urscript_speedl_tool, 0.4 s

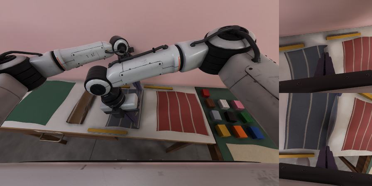R -25 417 167, 30 95 -2, 95 -30 -6, 3. L -2 417 358, 30 95 -2, 95 -30 -6, 3. Base. Head 0 52. Camera 1271, 0 79 61, 100 0 0

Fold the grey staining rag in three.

speedl(in_tool([0.002, -0.074, 0.030, -0.25, 0.00, 0.00]), a=5) # right
rq_move(248) # right
speedl(in_tool([0.004, -0.073, 0.030, -0.26, 0.00, 0.00]), a=5) # left
rq_move(248) # left
set_base([0.000, 0.000, 0.000])
set_head([0.00, 0.00])
